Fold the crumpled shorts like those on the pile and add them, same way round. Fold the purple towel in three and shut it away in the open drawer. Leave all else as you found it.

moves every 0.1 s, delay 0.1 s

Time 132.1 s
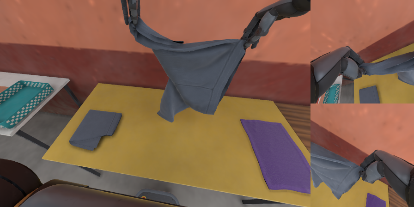C549 R578542353483598503516500599000t518546620i525559624m506557624r487553621e617549266 L482529369500600500509500400000t516457622i524442625m506444624r487449621e414492283 E509549

R500498499 L499501499500482501500
R500497499 L499501500500482501500
R501498499 L499502500500482500500
R501498499 L500502499500482500500e518493501
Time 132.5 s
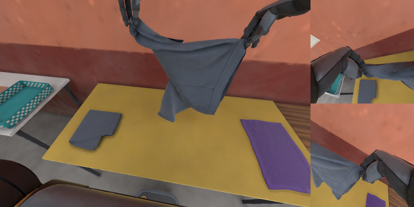C549 R578542353483599503516500599000t518546620i525559624m506557624r487553621e617549266 L482530369500600500535500406000t516457622i524442625m506444624r487449621e420489284 E509549

R501498499 L500501499500482500500
R501497499 L500500499500482501500
R502497499 L500501499500482501500
L500501500500482500500
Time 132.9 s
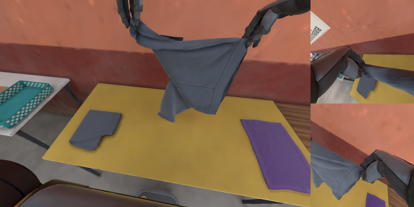C549 R578541352483598503516500599000t518546620i525559624m506557624r487553621e617548266 L482530369500600500559500419000t516457622i524442625m506444624r487449621e428487285 E509549

R501498500 L500501500500482500500
R501498500 L500501500500482500500e521498504
R501498499 L500501499500482500500
R502498498 L501501499500482501500
